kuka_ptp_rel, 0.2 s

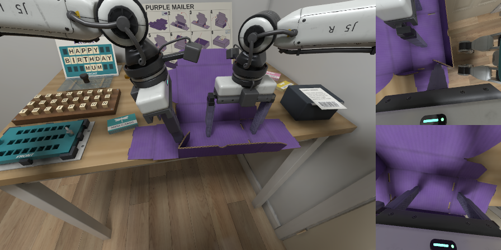R joints 119 23 -115 92 -64 78 -129, 476 -103 15, 1 0 -100, 15 -99 0, 128. L joints 124 31 -110 109 -60 66 -11, 407 47 53, 4 -25 -97, -99 -16 0, 0. Torso joints 210. Base. Head 4 44. Camera 150 6 343, 72 5 -69, 7 -100 0

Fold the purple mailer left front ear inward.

R: PTP_REL {A1 0.00, A2 0.01, A3 0.02, A4 -0.10, A5 0.06, A6 0.07, A7 -0.10}
R: GRIP(127.9)
L: PTP_REL {A1 -0.19, A2 -0.49, A3 0.36, A4 2.93, A5 -0.78, A6 -4.52, A7 3.21}
L: GRIP(0.2)
